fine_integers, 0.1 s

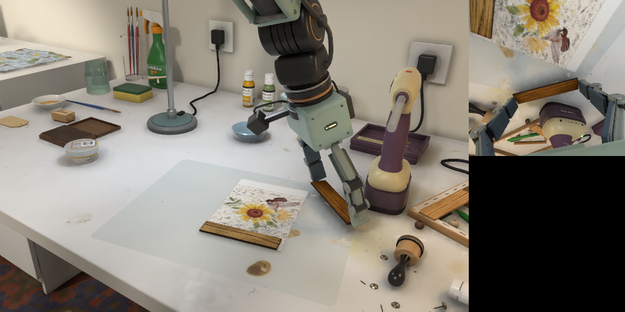R 742 -46 28, 27 -21 -94, 63 78 1, 125. Camera 174 -247 374, 74 52 -43, 58 -82 0
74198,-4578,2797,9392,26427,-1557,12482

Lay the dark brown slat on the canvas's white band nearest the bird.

74198,-4576,3997,9416,26453,-1577,11497
